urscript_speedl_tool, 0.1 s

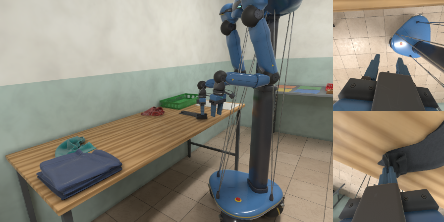R 267 448 1556, -2 99 -17, 9 17 98, 4. L 285 344 1176, -7 99 11, 81 -1 59, 45. Base. Camera 505, -1 26 97, 100 5 0

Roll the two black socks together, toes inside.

speedl(in_tool([-0.006, 0.020, -0.012, 0.21, -0.04, 0.01]), a=5) # right
rq_move(239) # right
speedl(in_tool([0.000, 0.000, 0.000, 0.00, 0.00, 0.00]), a=5) # left
rq_move(132) # left
set_base([0.000, 0.000, 0.00])
